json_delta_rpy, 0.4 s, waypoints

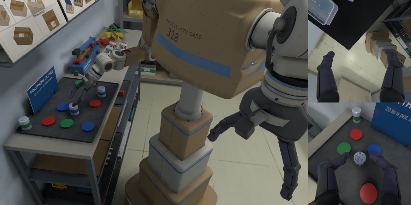R 401 -371 90, 69 -15 -71, -22 -98 -1, 49, tips 0 -33 146, 0 32 146. L 349 398 418, 0 0 -100, 0 -100 0, 126, tips 0 75 146, 0 -74 147. Base. Camera 638 462 722, -53 -58 -62, -77 63 6

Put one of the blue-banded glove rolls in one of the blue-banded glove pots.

{"right": {"position": {"x": -1.2, "y": -0.8, "z": -19.3}, "thumb": {"thumb_x": 0.0, "thumb_y": -0.4, "thumb_z": 0.0}, "index": {"index_x": 0.0, "index_y": -0.2, "index_z": 0.0}}, "left": {"rotation": {"roll": 0.0, "pitch": -0.1, "yaw": 0.0}}, "base": {"forward": 0.1, "left": 0.1, "turn_left": 0.0}}
